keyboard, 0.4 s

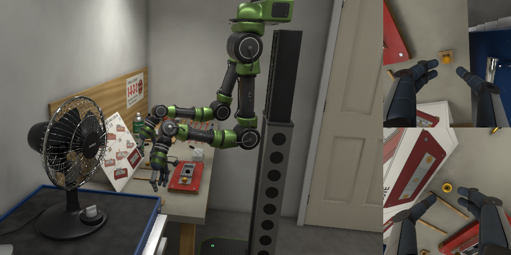R -209 629 1520, 0 100 0, 79 0 61, 40, tips 0 -29 146, 12 28 146, -12 28 146. L -110 615 1141, 0 100 0, -39 0 -92, 34, tips 0 26 145, 12 -25 147, -12 -26 146. Base. Camera 700, 1 30 95, 100 -4 0

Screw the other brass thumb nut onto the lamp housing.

R> f42 s2 L> x1
